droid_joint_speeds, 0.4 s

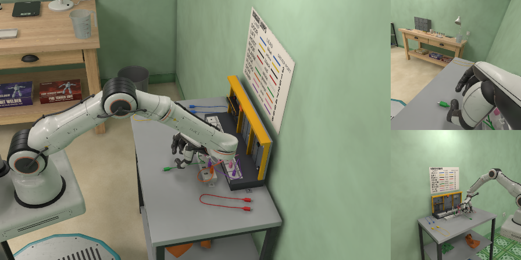R joints 18 51 79 -104 -106 106, 573 -2 861, -40 24 -88, 19 97 18, 11, tips 24 44 154, 25 90 156, 9 62 105, -14 57 94, -31 56 85. Torso joints 510. Base. Camera 66 -1074 2033, 37 66 -65, 89 -45 4

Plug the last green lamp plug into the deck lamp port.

[-0.17, 0.09, -0.16, -0.33, 0.02, 0.24, 0.92, 0.000, 0.000, 0.000, 0.000, 0.000, 0.000, 0.000, 0.000, 0.000, 0.000, 0.000, 0.000, 0.000, 0.000, 0.000, 0.000, 0.000, 0.000, 0.000]
